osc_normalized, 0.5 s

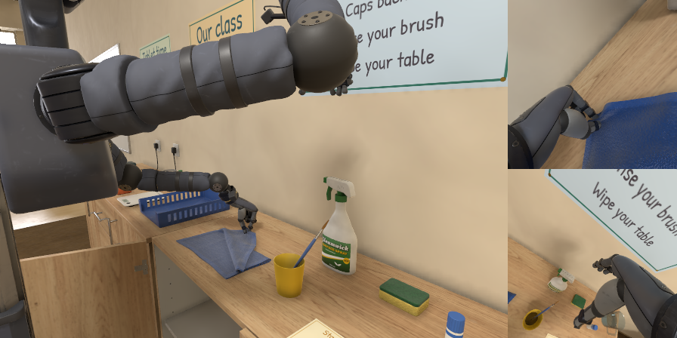R 560 -240 1315, 0 0 -100, 100 0 0, 96, tips 15 -12 123, 21 106 124, 4 106 125, -13 107 122, -28 104 102. L 613 136 822, 0 0 -100, -97 24 0, 0, tips 15 -35 125, 17 -51 126, 6 -43 70, -10 -41 62, -21 -40 56. Camera -18 -729 1283, 60 78 -21, 79 -61 -2

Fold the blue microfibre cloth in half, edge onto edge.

[0.000, 0.000, 0.000, 0.000, 0.000, 0.000, -1.00, 0.000, 0.000, 0.000, 0.000, 0.000, 0.000, 0.000, 0.000, 0.000, 0.000, 0.000, 0.000, 0.000, 0.000, 0.000, -0.052, 0.019, 0.108, 0.014, -0.003, -0.042, 1.00, 0.000, 0.000, 0.000, 0.000, 0.000, 0.000, 0.000, -0.001, -0.030, 0.000, 0.000, -0.017, -0.003, 0.000, -0.016]
